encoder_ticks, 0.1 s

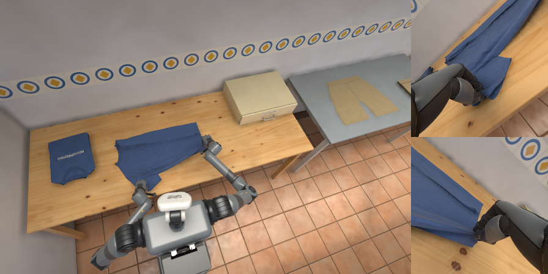R joints 7 51 -21 106 26 -51 35, 597 -332 890, 14 1 -99, 99 1 14, 0, tips 15 39 124, 24 49 125, 6 51 125, -13 47 121. L joints -9 41 -44 125 -9 -64 55, 414 147 819, 1 0 -100, -100 7 -1, 0, tips 15 -42 124, 24 -53 125, 6 -54 126, -13 -48 121. Torso joints 707. Base. Camera -113 10 2379, 45 -22 -87, -30 -95 8
2123,2626,1807,3250,2343,1473,2450,0,15,39,124,24,49,125,6,51,125,-13,47,121,1948,2519,1542,3474,1949,1321,2674,0,15,-42,124,24,-53,125,6,-54,126,-13,-48,121,707,0,0,2048

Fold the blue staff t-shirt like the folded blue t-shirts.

2122,2627,1808,3251,2343,1473,2450,0,22,77,104,22,28,114,6,40,119,-12,47,121,1957,2520,1552,3497,1963,1292,2668,0,22,-78,104,22,-32,114,6,-41,119,-12,-48,121,707,0,0,2048
